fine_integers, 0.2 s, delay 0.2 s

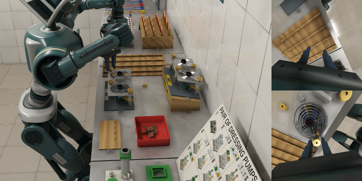R 290 130 101, 1 -2 -100, -79 -61 0, 29. L 347 352 176, 0 1 -100, -66 75 1, 42. Base. Camera 223 -1543 942, 10 86 -51, 99 -12 0
28971,12984,10128,28061,-13830,273,2919,34692,35168,17619,11110,-29359,-100,4176,0,0,0

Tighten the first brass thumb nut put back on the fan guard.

29006,12932,10072,31190,-1817,227,3807,34705,35157,17621,11109,-29359,-105,4176,-1,2,1
